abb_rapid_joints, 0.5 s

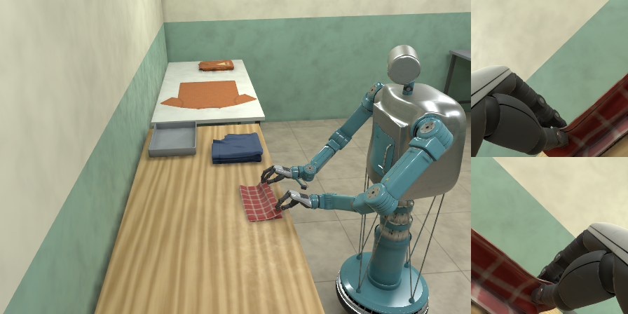R joints 34 18 -57 72 -75 -46 112, 630 -123 43, 82 0 -57, 57 0 82, 0, tips 15 38 126, 20 52 126, 4 51 125. L joints 53 22 -95 78 -52 -71 119, 601 100 44, 82 0 -57, -57 0 -82, 0, tips 15 -37 126, 22 -50 126, 4 -48 126. Torso joints 318. Base. Camera 873 1469 1018, -6 -88 -46, -100 8 -2
T_ROB_R: MoveAbsJ [33.6,17.8,-57.2,72.0,-74.6,-45.8,112.5], vmax, fine, tool0;
T_ROB_R: g_MoveTo 0.0;
T_ROB_R: Set_thumb [15.0,37.7,125.7];
T_ROB_R: Set_index [20.1,52.2,126.1];
T_ROB_R: Set_middle [4.3,51.5,125.4];
T_ROB_L: MoveAbsJ [52.5,22.1,-95.0,77.8,-51.8,-70.9,119.4], vmax, fine, tool0;
T_ROB_L: g_MoveTo 0.0;
T_ROB_L: Set_thumb [15.1,-37.4,125.6];
T_ROB_L: Set_index [22.3,-50.1,125.6];
T_ROB_L: Set_middle [4.0,-47.9,126.1];
Set_torso [318.2];
Set_base [0.0,0.0,0.0];

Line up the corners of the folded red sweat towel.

T_ROB_R: MoveAbsJ [33.5,16.1,-60.6,65.0,-85.5,-50.6,124.5], vmax, fine, tool0;
T_ROB_R: Set_thumb [16.6,57.6,118.7];
T_ROB_R: Set_index [19.6,39.7,121.3];
T_ROB_R: Set_middle [4.6,46.6,123.2];
T_ROB_L: MoveAbsJ [49.8,19.4,-96.5,70.9,-59.1,-73.7,125.8], vmax, fine, tool0;
T_ROB_L: Set_thumb [16.6,-57.1,118.6];
T_ROB_L: Set_index [20.0,-40.4,121.8];
T_ROB_L: Set_middle [4.7,-41.7,122.5];
Set_base [0.1,0.0,0.0];
